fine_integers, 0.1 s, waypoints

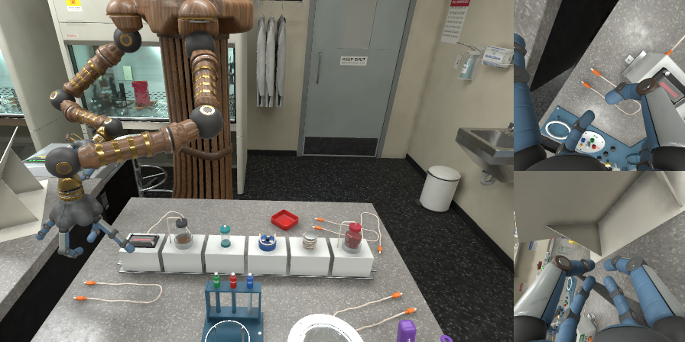R 620 -21 210, 89 8 -45, -45 27 -85, 30, tips 0 -25 179, 25 0 179, 0 25 179, -25 0 179. L 774 382 165, 4 -1 -100, -90 -44 -3, 34, tips 0 27 163, 145 0 158, -1 -27 163, -146 0 157. Base. Camera 1072 1204 812, -73 -50 -47, -57 82 2
62005,-2125,21041,-13152,16596,-7172,3022,0,-2489,17889,2469,13,17879,23,2493,17867,-2454,33,17918,77353,38157,16502,-26567,16545,-589,3438,0,2735,16263,14536,1,15757,-51,-2663,16286,-14610,2,15744,0,0,0

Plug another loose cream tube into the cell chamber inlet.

61965,-2052,21041,-13242,16503,-7298,3097,0,-2535,17868,2510,-6,17826,21,2460,17852,-2529,45,17923,77262,38128,9529,-26633,16608,-269,3515,0,2749,16229,14508,1,15783,-51,-2674,16280,-14549,2,15812,53,-4,0
